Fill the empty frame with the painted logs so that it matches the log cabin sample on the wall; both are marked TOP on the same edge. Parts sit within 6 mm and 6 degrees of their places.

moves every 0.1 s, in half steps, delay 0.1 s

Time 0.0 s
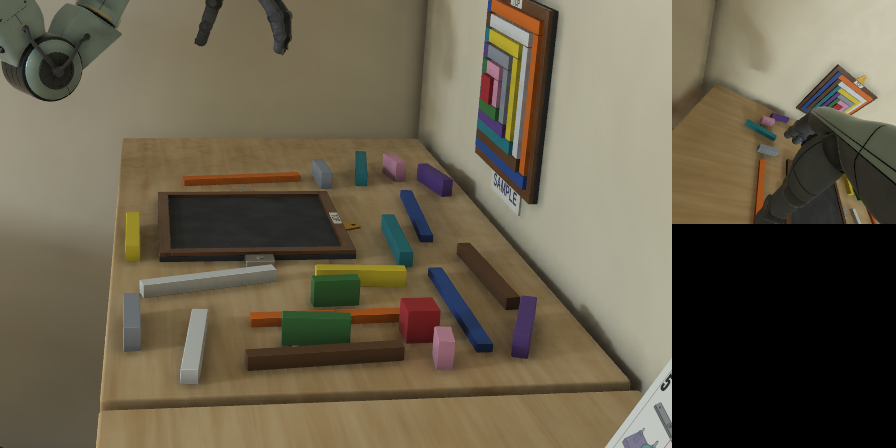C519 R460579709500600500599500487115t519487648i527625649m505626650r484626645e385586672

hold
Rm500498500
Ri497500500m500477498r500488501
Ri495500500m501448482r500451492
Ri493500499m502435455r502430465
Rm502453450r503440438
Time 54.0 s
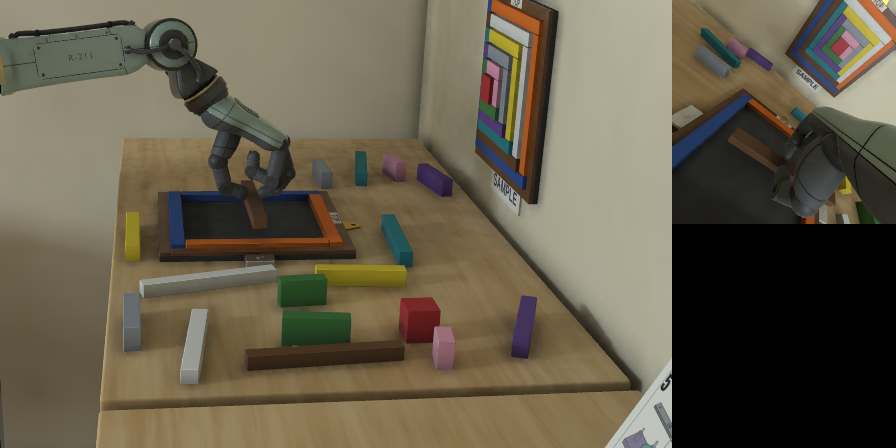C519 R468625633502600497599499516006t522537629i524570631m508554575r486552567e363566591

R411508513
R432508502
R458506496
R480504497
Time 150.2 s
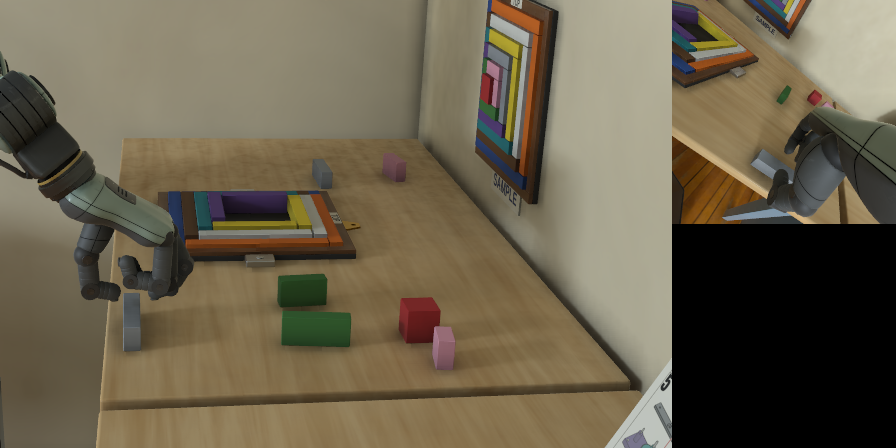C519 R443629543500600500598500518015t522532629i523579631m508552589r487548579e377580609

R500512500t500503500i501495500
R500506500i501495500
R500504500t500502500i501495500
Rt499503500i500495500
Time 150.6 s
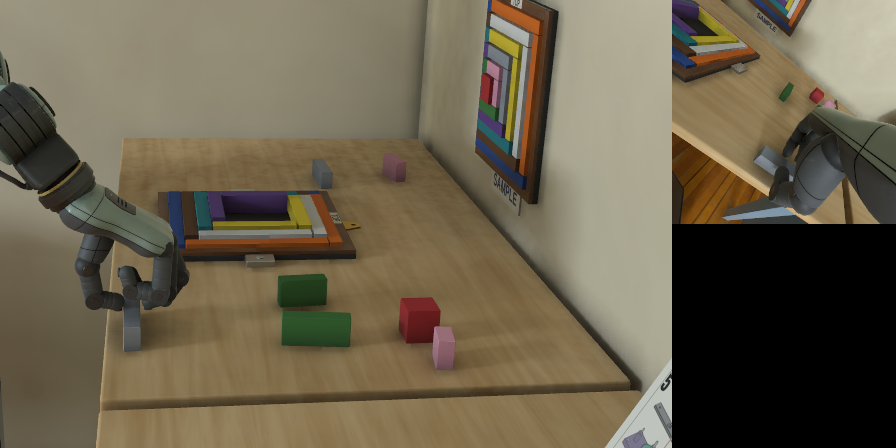C519 R443631543500600500598500518008t523536629i524573631m508552589r487548579e377580609

Rt500501500i500495500
Rt500499500i500499500
Rt500502498i500498498m500500499r500500499
Rt500503498i500498498m500500497r500500497
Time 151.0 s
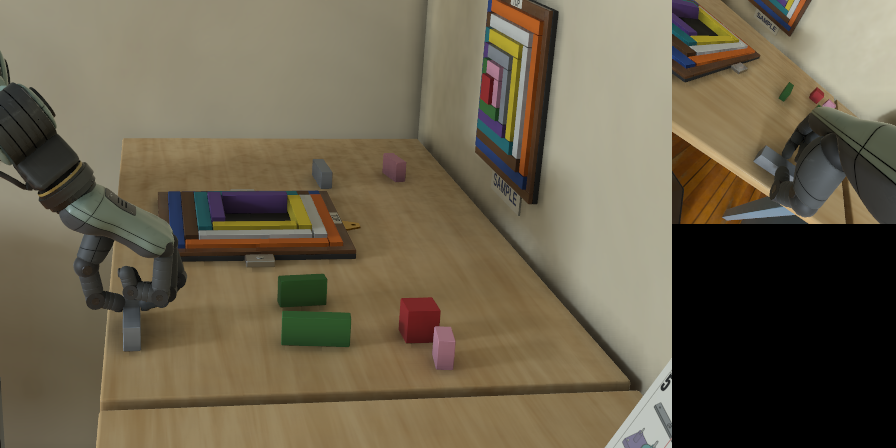C519 R443631543500600500598500518006t522536629i524570631m508552589r487548579e377580609

Rt500505498i500496498m500500496r500500496
Ri501495498m500500496
Rt501505498m500500496r500500497
R500498500t501506498i501494498m500500496r500500497
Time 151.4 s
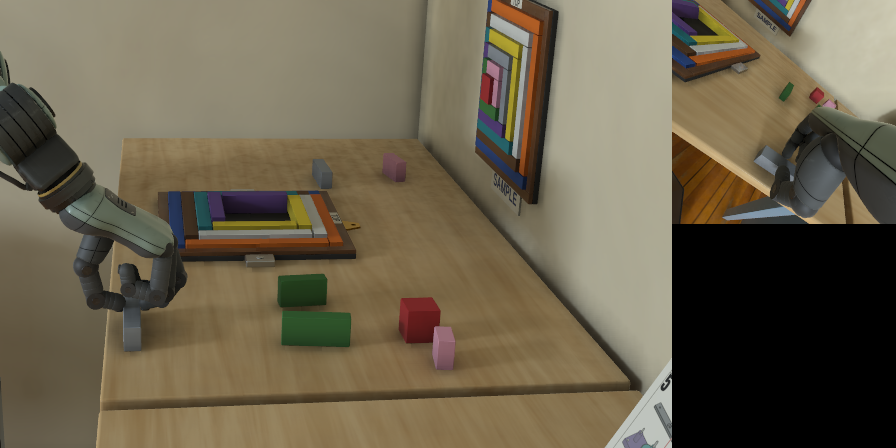C519 R443631543500600500598500518005t522537629i524570631m508552585r487548576e377580609

R500492500i501493497m500500496r500500497
R501484502t500508497m500500496r500501497
R509468506i501492497m500500496r500501497
R522454516
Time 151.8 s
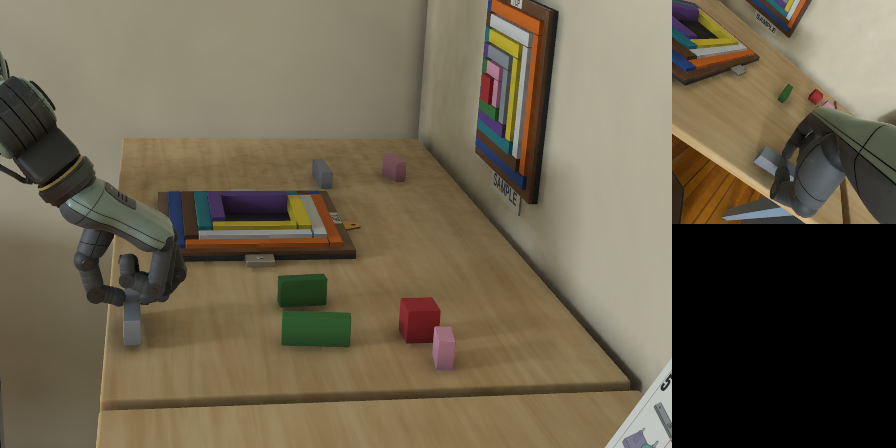C519 R444629543500600500598500518005t522537629i524570631m508552580r487549572e377580609

R545454534500502500500m500501497r500501497
R567462550
R574474564
R575486569t502508497i502492496m500501499r500502499
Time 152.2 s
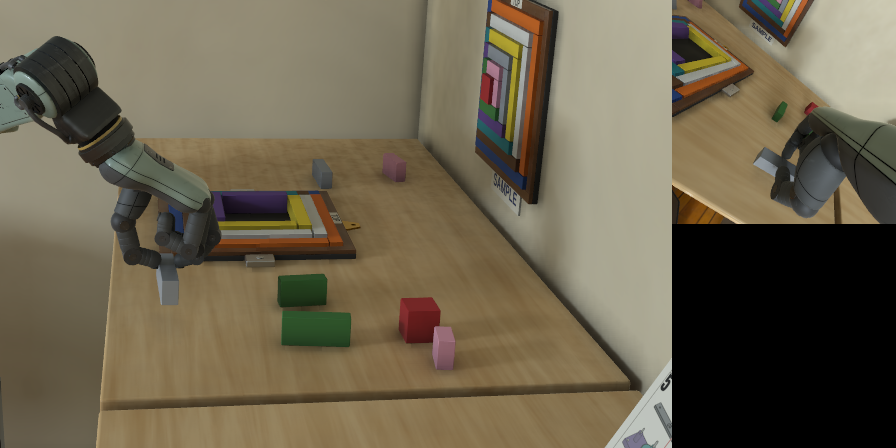C519 R455619552499600499599501517006t521537629i524570632m508553576r487550568e375580609

R570494572
R567498578
R562500581500500497500
R555502586
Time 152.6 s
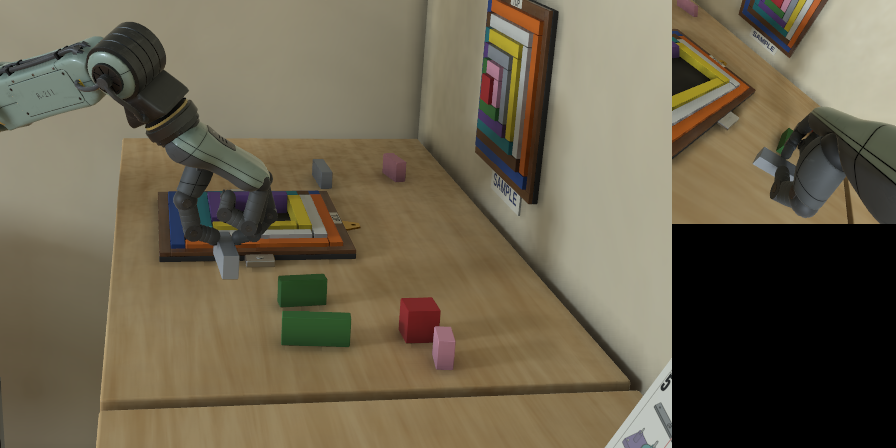C519 R470618569498600499599502517006t522537629i525569632m508554576r487552568e372580606

R551502589
R545502591
R540502595502502499500
R532500598
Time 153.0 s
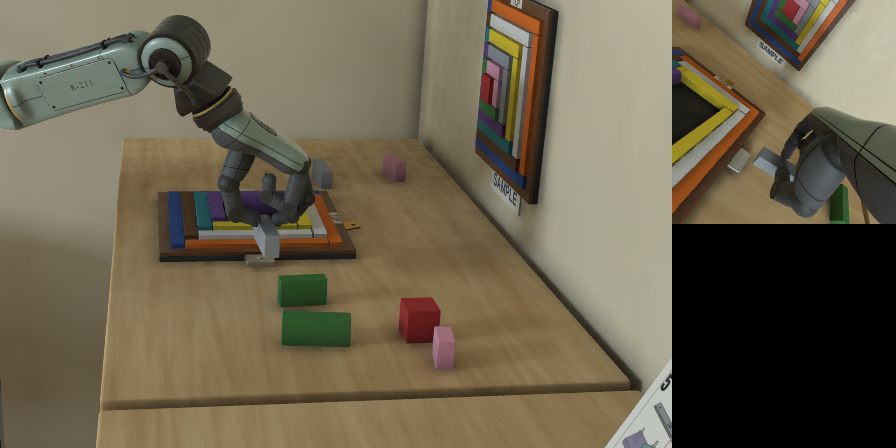C519 R480618589499600498599502517006t522537629i525569632m508554576r487552568e371580602

R524500601
R518502606
R509502607
R504502606
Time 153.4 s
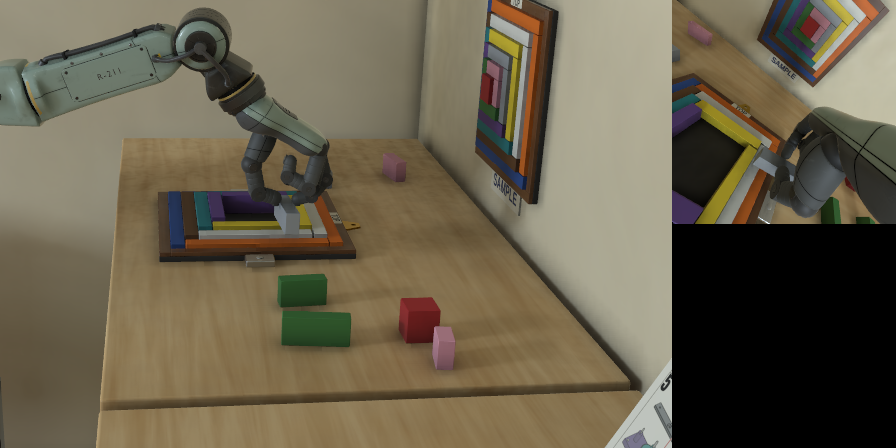C519 R485619611499600498599502516006t522537629i525569632m508554576r487552568e373580599

R497502601502500499500
R491502593
R490504574
R492506553
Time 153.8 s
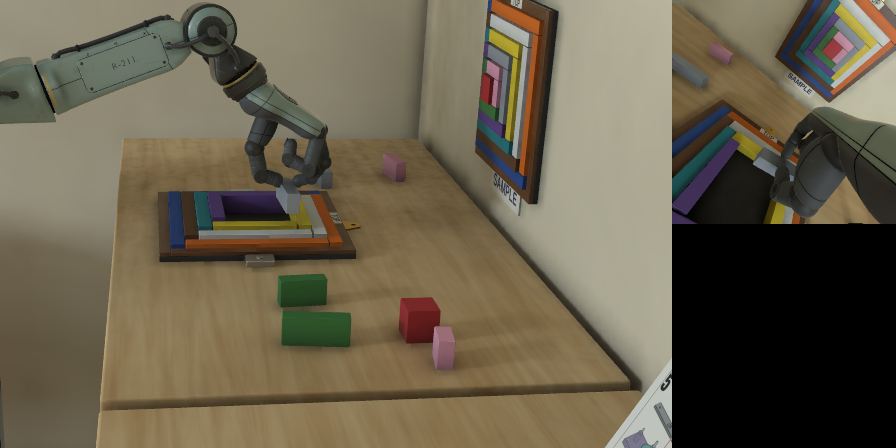C519 R484619633499600498599501516006t522537629i525569632m508554576r487552568e376580597

R496504528503502500500
hold
R500500500502500499500
hold
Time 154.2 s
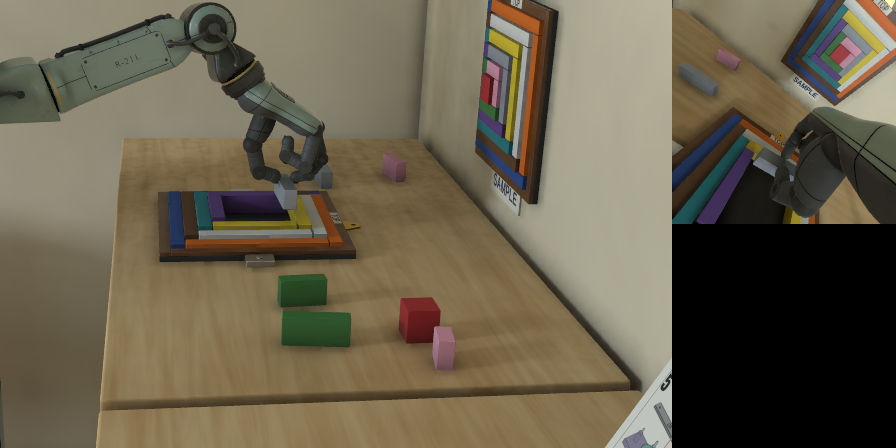C519 R483620638499600499599501515006t522537629i525569632m508554576r487552568e377580597

hold
R499502498508500501500
R499506496515502504500
R499510496511502502500
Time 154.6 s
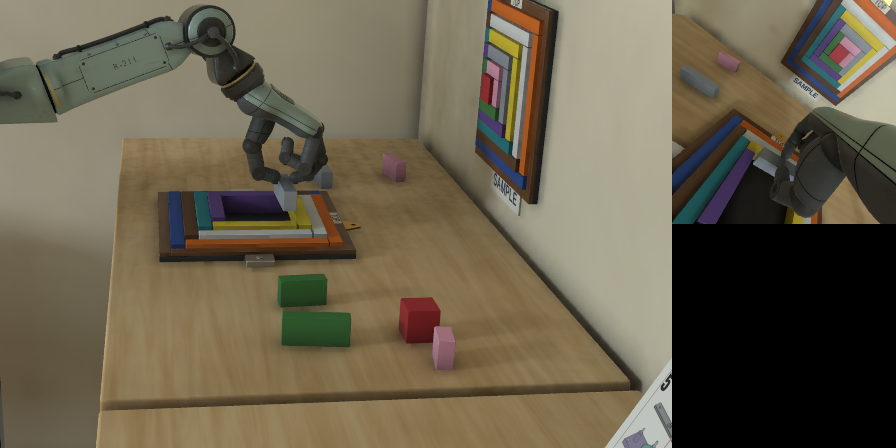C519 R483620638499600503599501515006t522537629i525569632m508554576r487552568e376580597

R499512498
R500508503
R500504507
R501508504
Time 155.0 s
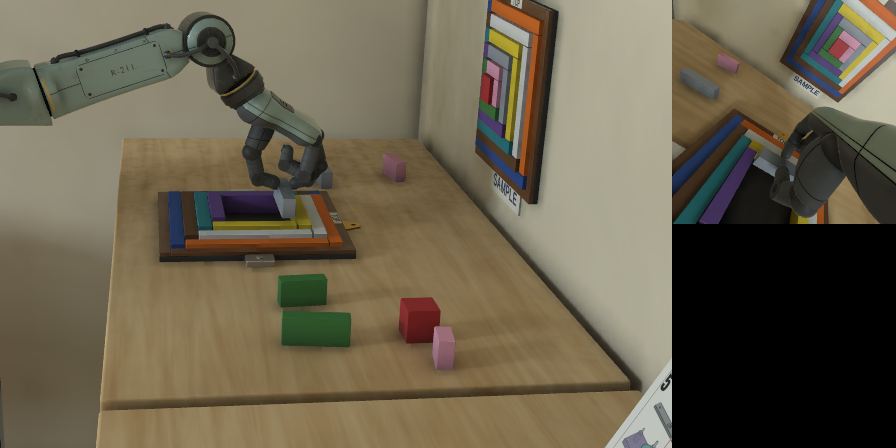C519 R483622638498600507599501514006t522537629i525569632m508554576r487552568e375580596

R503514500
R503524500
R504530502
R501526502
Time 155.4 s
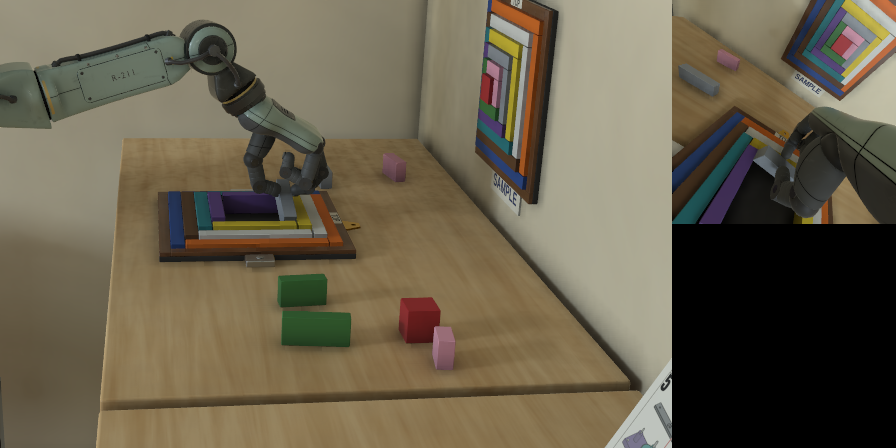C519 R484626638499600507599500514006t522537629i525569632m508554576r487552568e375580597

R500516500
hold
hold
R500500500
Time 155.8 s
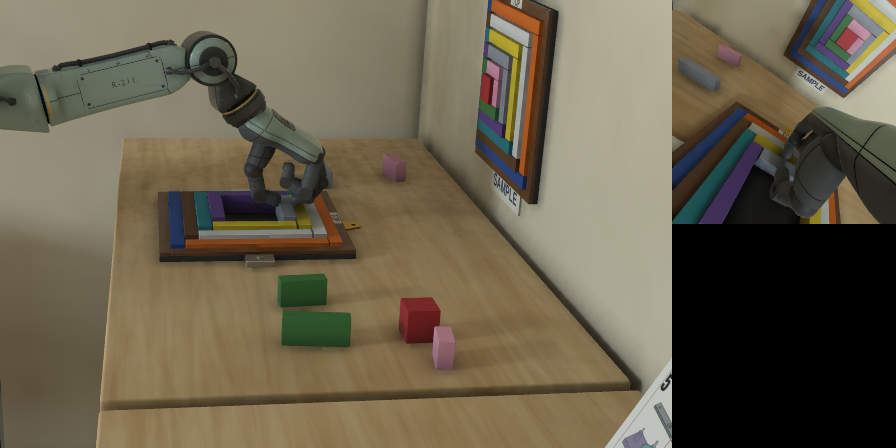C519 R484629639498600507599501514006t522537629i525569632m508554576r487552568e375580596

hold
Rt501506498i500495497
Rt500502499i500498499
R502502499t500499500i500501500
hold
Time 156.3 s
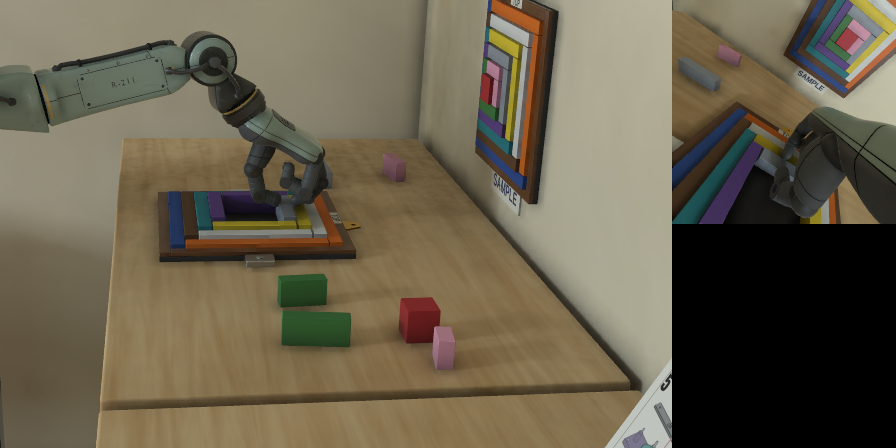C519 R484629639498600507599501514006t522537629i524569632m508554576r487552568e375580596

R500498500t500499500i500502500
R500488500t500498500
R500480503t500497500i499505500m500499503r500499503
R503478518t500495500i499508499m500499507r500497507
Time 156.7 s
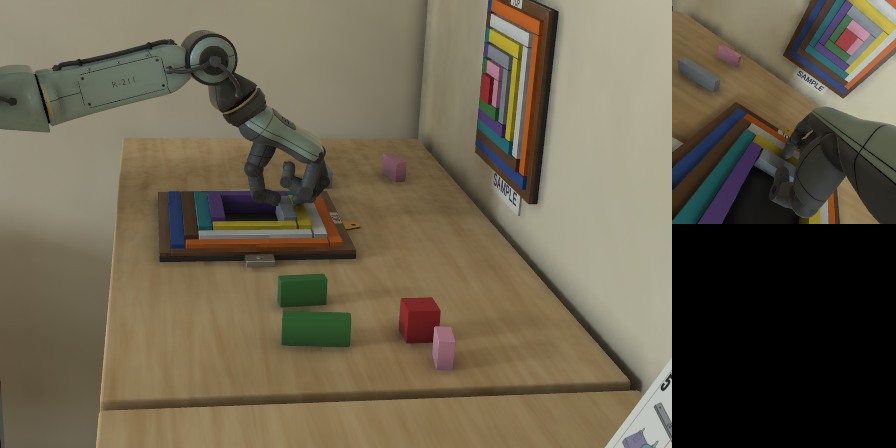C519 R484628639499600507599501514008t522535629i525571631m508554576r487552568e375580596

R508480538503498500500t500493500i498510499r500497508
R513484562506498501500t500496499m500500507r500498508
R517488581508498501500t500499500m500500507
R520494595510496503500t500502500m500499506r500500503
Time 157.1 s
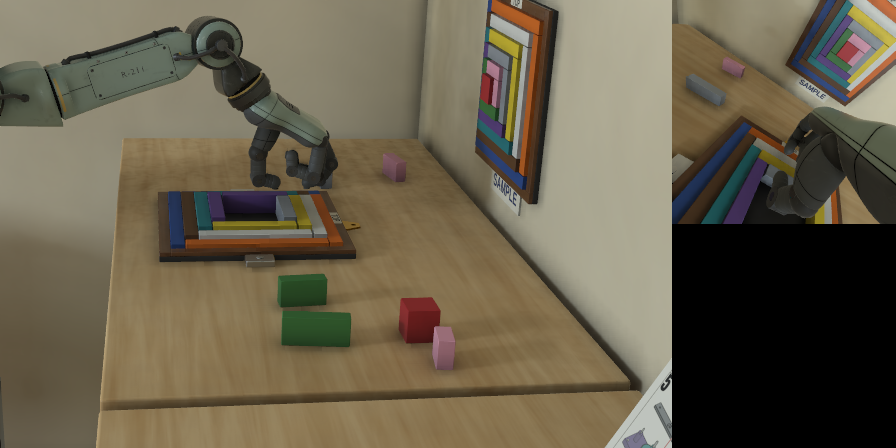C519 R485623647499600509599500515020t522528629i523581631m508553583r487549576e380581598

R522496601511496502500t500502500
R521498603510498500500r500500501
R522500605510498500500m500500501
R522500605511496502500
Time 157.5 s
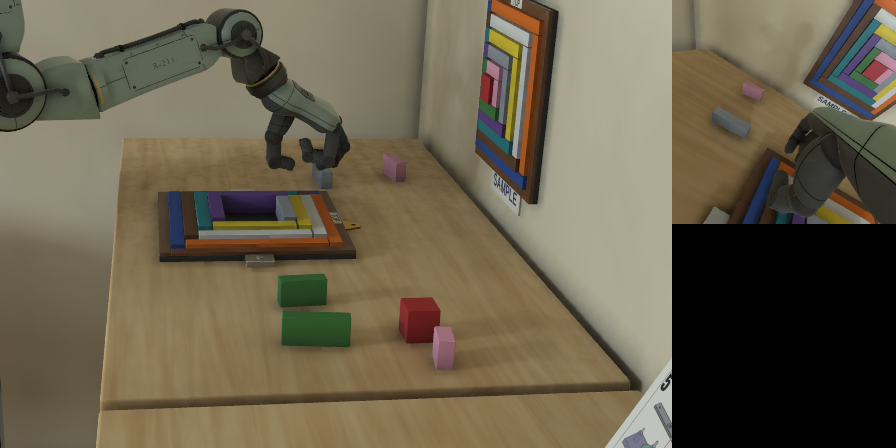C519 R489623666497599514599501517018t522530629i523582631m508552589r487549579e391580605

R522502601511496502500
R520504592510496500500
R516506580510498500500
R513508558
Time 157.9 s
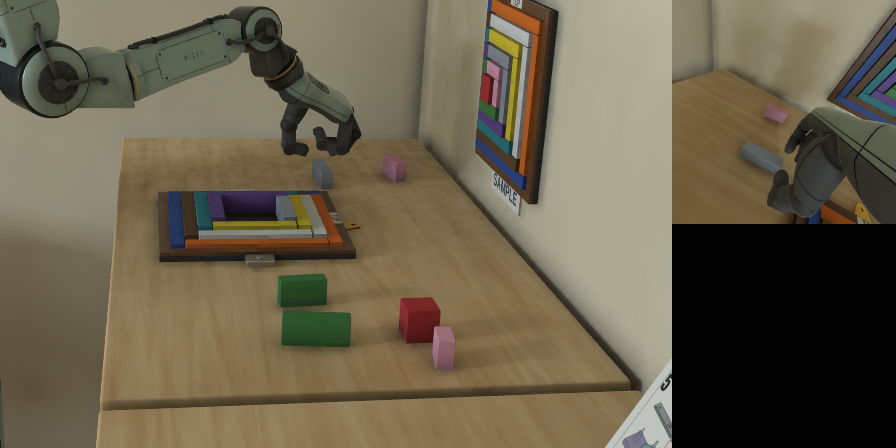C519 R494623692495598522598501520017t522531629i523582631m508552589r487548579e402577615

R508510538504498499500
R504508519
hold
hold
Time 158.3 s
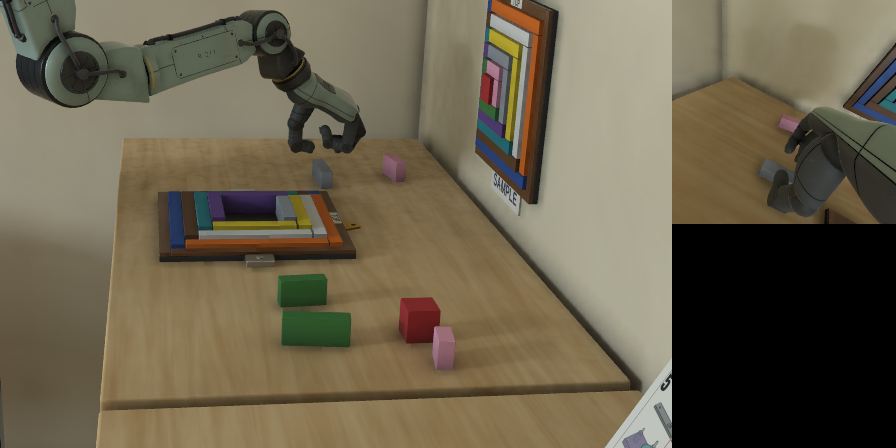C519 R496625702494597524598500521017t522531629i523582631m508552589r487548579e406575620

hold
R500510497500502500500t500501500i500498500
R499522496t500505500i501495500
R499524498502502499500
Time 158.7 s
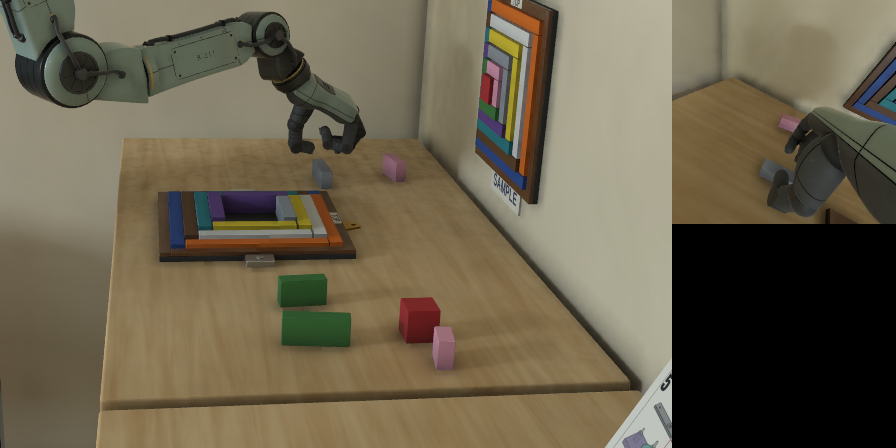C519 R496626701495597525598500520017t522531629i523582631m508552589r487548579e406576620

R500520500i501495500
R499514498t500502500i500495500
Ri500495500
R500502500t500502500i500495500
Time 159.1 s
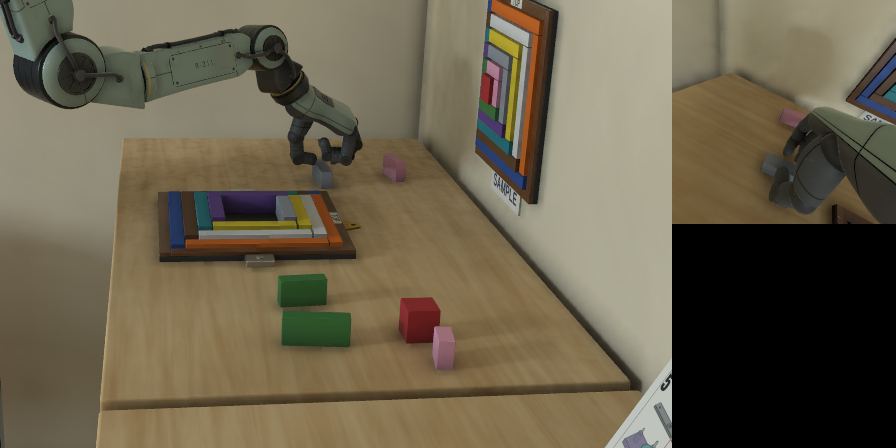C519 R496630701495597526598499519009t522536629i524575631m508552589r487548579e405576619

Rt500503500i501495500
Rt500503500i501495500
Rt500499500i500499500
Rt500502498i500497498m500500499r500500499
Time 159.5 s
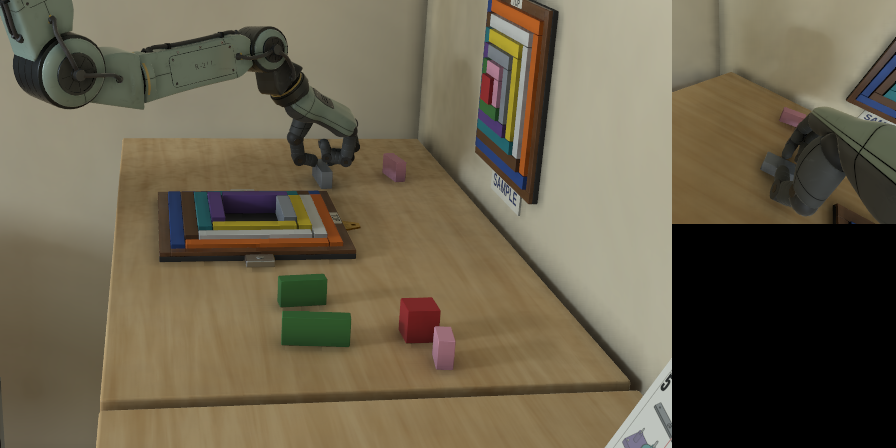C519 R496631701496597526598499519005t522537630i524570631m508552589r487548579e405576619

Rt501505497i501495497m500500496r500500496
Rt501507497i501494497
Rm500500496r500500496
Rt501508497i501493497m500500496r500500497
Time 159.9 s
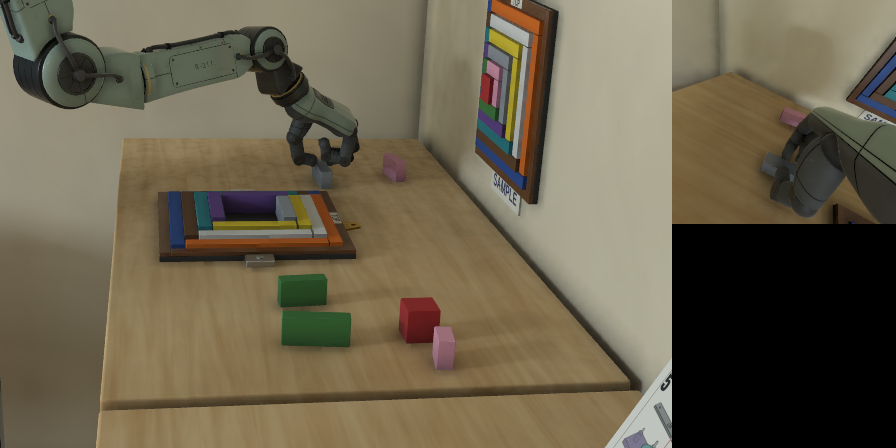C519 R496631701495597526598499519005t522537629i524570631m508552586r487549576e405576619

Rm500500496r500500497
R500492500m500500496r500501497
R499482498m500500496r500501497
R497468490500506500500
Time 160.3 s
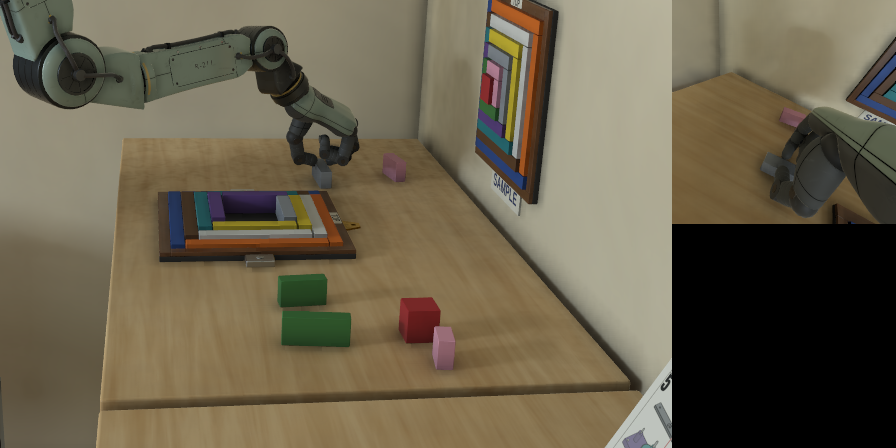C519 R496630701496597526598499519005t522537629i524570631m508552582r487549572e405576619

R493454478501514502500m500500496r500501497
R485452456501526502500
R480460435500538500500
R476472423500546500500m500502499r500501498
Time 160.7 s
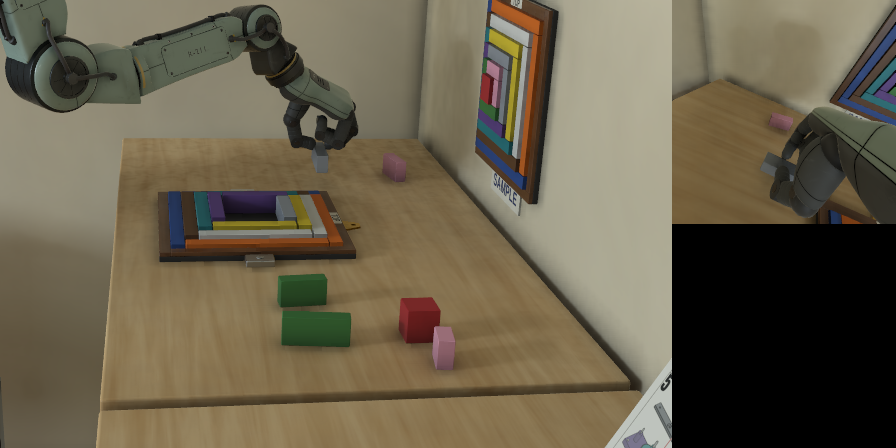C519 R495622698497596527599500512005t522537629i524570631m508552577r487550569e402577617

R474482417501550502500
R473492416501550502500
R473498416500550500500
R473502416500552500500
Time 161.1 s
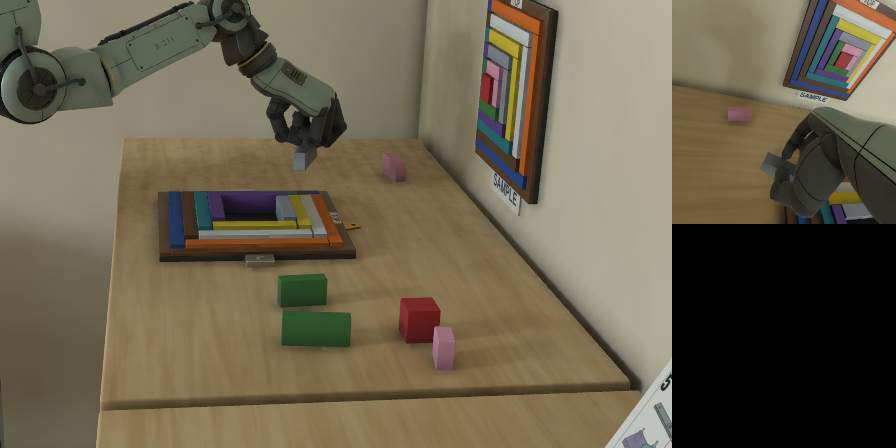C519 R490617680506596528597500476006t522537629i524570631m508554576r487551567e393580609

R474502417500552500500
R474502417500552500500
R474502417500552500500
R473502416500552500500
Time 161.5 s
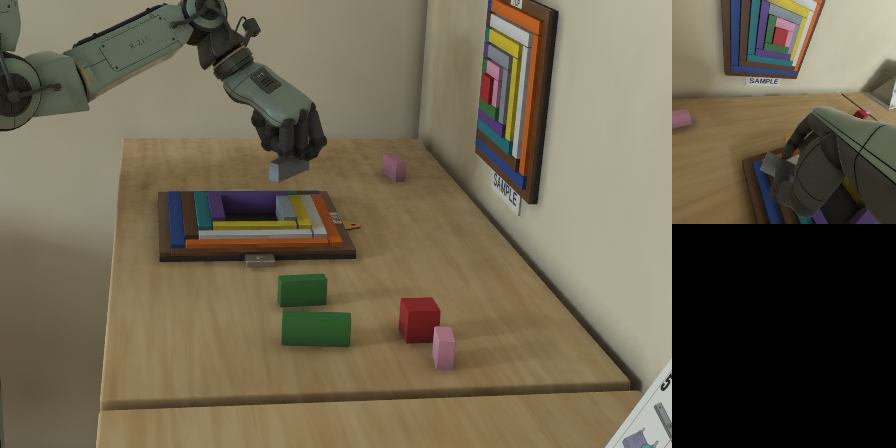C519 R484617659519595524578501437006t522537629i524570631m508554576r487551567e386580603

R474502417500552500500
R474502417497552500500
R475502419497550500500
R478504427500546500500
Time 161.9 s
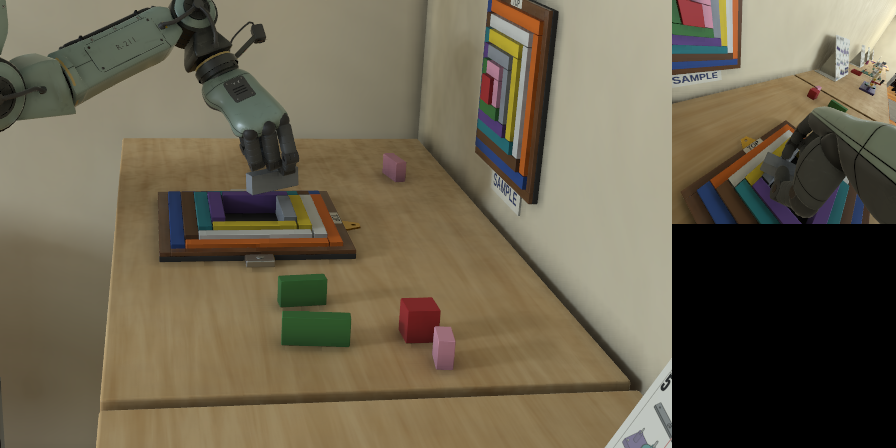C519 R479617641527595516548501412006t522537629i524570631m508554576r487551567e383581600

R480504435498542501500
R485504452498532501500
R491504467497520500500
R495504484497510500500
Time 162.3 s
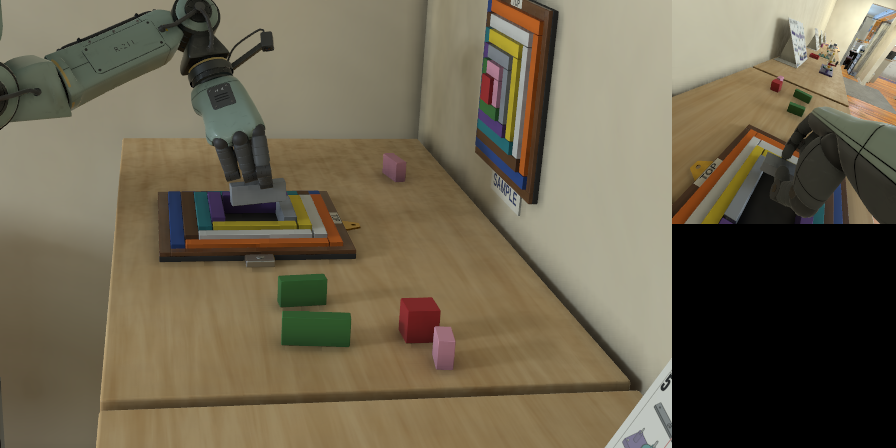C519 R475617626531595507519501402006t522537629i524570631m508554576r487551567e381581599

R498502494
hold
hold
R500508500500502503500
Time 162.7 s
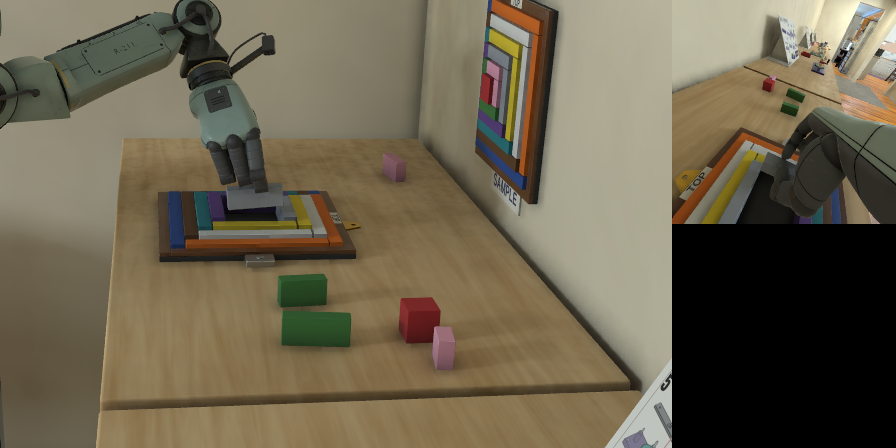C519 R474618624532595505515500401006t522537629i524570631m508554576r487551567e381581598

R500514500501502504500
R500514500501500504500
R500512500
R497506500
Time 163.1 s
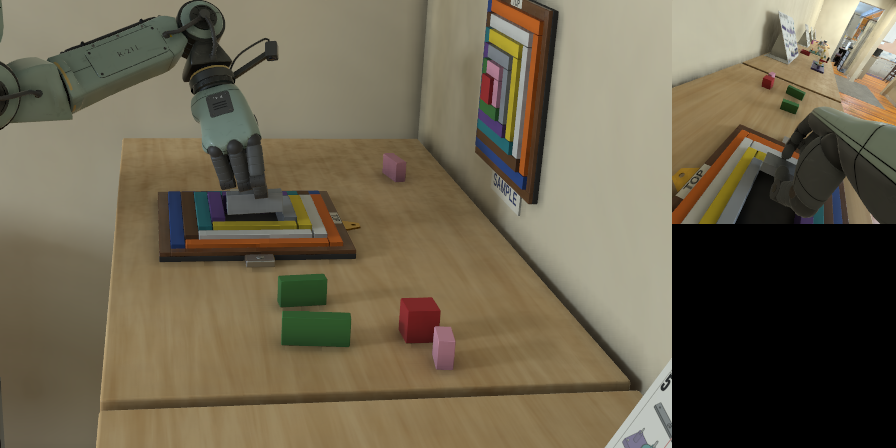C519 R474620624529595505514501401006t522537629i524570631m508554576r487551567e382581599

R496504498
R500504500500500507500
R504510499499500513500
R505526496499500508500
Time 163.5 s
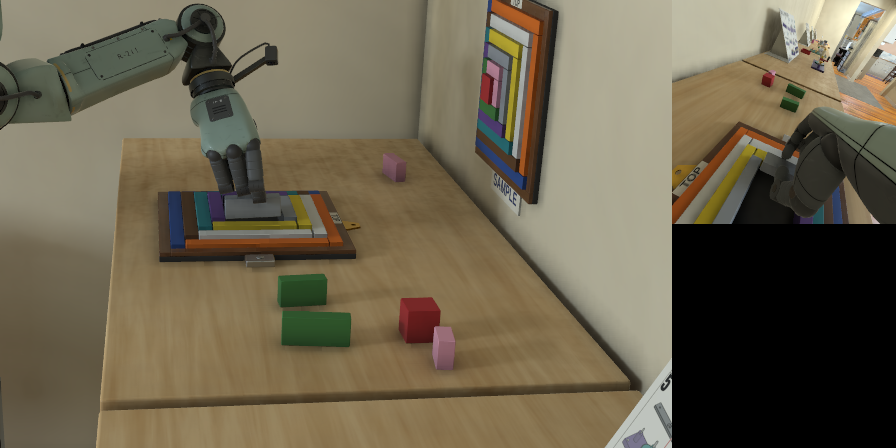C519 R473622624528596505514501401006t522537629i524570631m508554576r487551567e382581599

R503536498
R499528498
R500514500
R500506500
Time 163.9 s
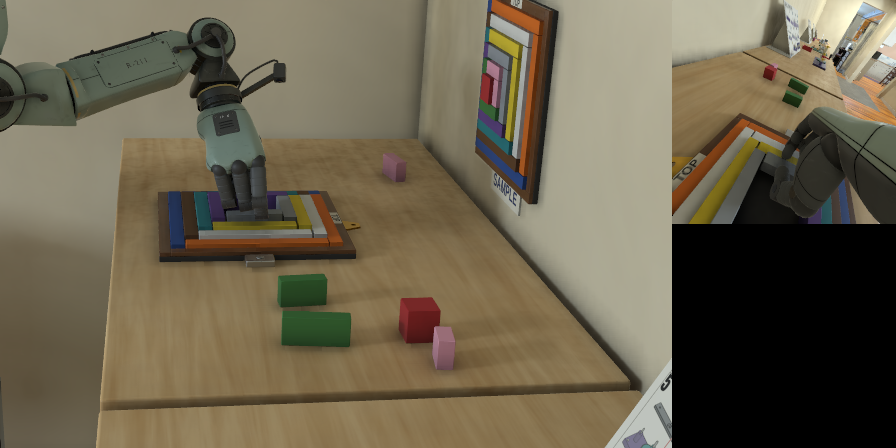C519 R474628623523597504514501401006t522537629i524570631m508554576r487551567e383581600

hold
hold
hold
R500502500t501504498i501496498
R500502497t499500500i500499500
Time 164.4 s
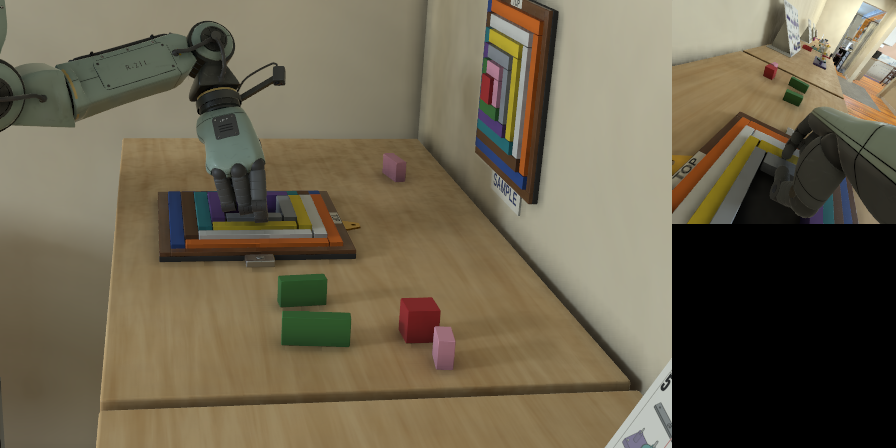C519 R474629624524597505514501401006t522537629i524570631m508554576r487551567e383581600

Rt500499500i500501500
R500498500t500499500
R500490500t500499500i500502500
R502480496t500498500i499503500m500500501r500500501
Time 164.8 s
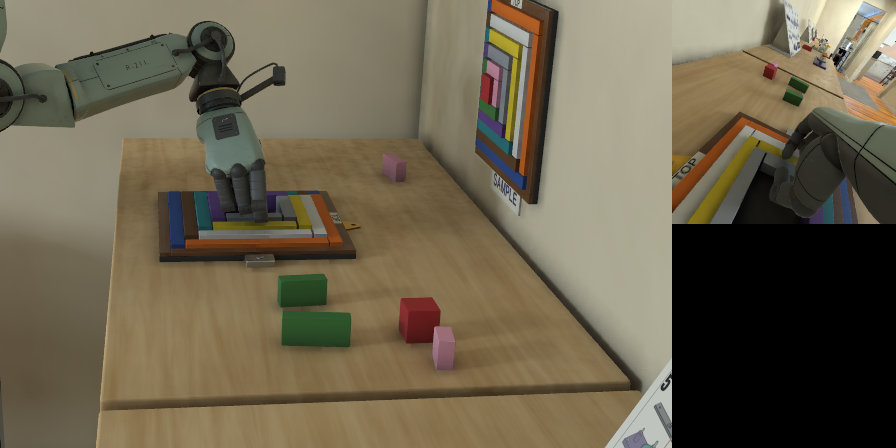C519 R474628623523597505514501401008t522536629i524570631m508554576r487551567e383581600

R506476478500500503500t500496500i499507500m500499506r500498506
R513478456498502504500t500494500i499510500m500500507
R521484430499504506500t500495500m500500507r500499506
R527490408500504507500t500498499i499505499m499500507r500499507
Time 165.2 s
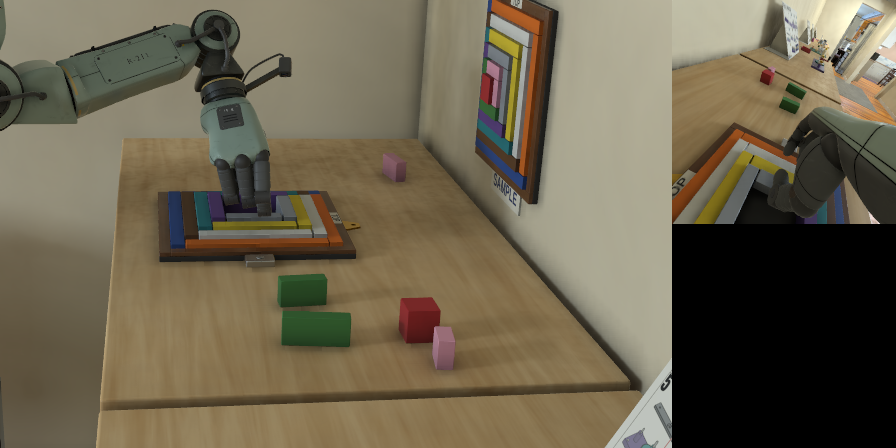C519 R476624616521598504514501401017t522530629i523579631m508554582r487549572e383581600

R531494393499504508500t500501499m499499506r500499506
R533496386496504508500
R534498384496504508500m500499502r500500502
R533500382496506508500
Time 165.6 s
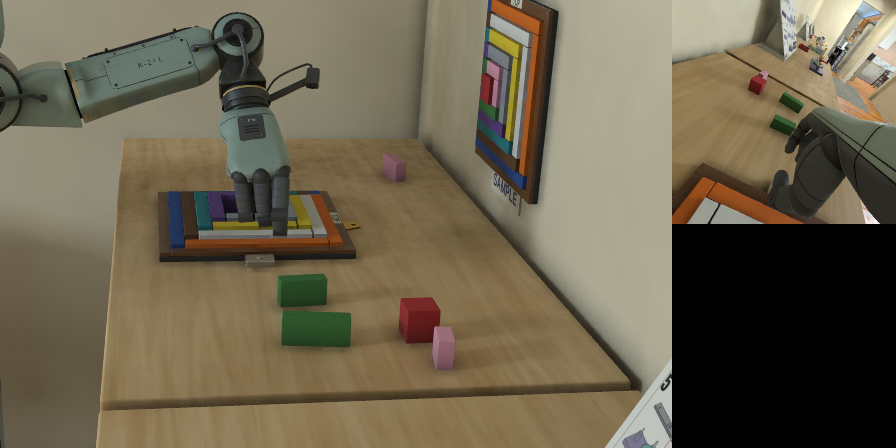C519 R483623593514599504511502401018t522530628i523582630m508553588r487548579e385581600

R534500381496506508500
R536498380496504508500
R535500378494504509500
R534500381494506509500
